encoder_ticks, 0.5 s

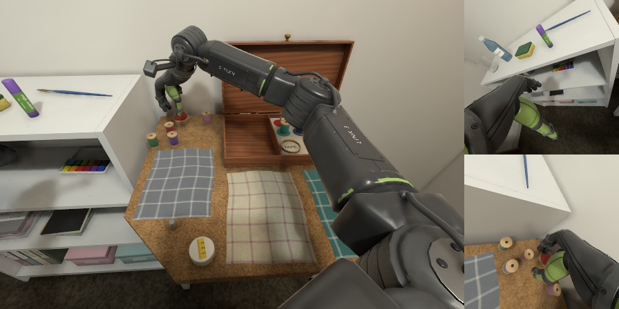R joints 92 31 -75 66 -105 69 -165, 662 -172 99, 0 -1 -100, 94 35 0, 39, tips 15 20 125, 23 74 125, 6 74 125, -10 40 66, -21 39 60. L joints 91 53 -57 107 71 -98 46, 499 251 185, 0 0 -100, -100 0 0, 96, tips 15 12 123, 21 -106 124, 4 -106 125, -13 -107 122, -28 -104 102. Torso joints 232. Base. Head -31 43. Camera 93 -43 426, 62 -38 -68, -52 -85 0
3090,2402,1190,2801,859,2830,168,39,15,20,125,23,74,125,6,74,125,-10,40,66,-21,39,60,3083,2653,1397,3267,2854,930,2576,96,15,12,123,21,-106,124,4,-106,125,-13,-107,122,-28,-104,102,232,0,0,2048,1691,2539

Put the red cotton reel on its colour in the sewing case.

3055,2363,1189,2744,868,2778,106,39,15,19,125,23,74,125,6,73,125,-10,40,65,-21,39,60,3083,2654,1397,3268,2855,930,2577,96,15,12,123,21,-106,124,4,-106,125,-13,-107,122,-28,-104,102,232,0,0,2048,1692,2539
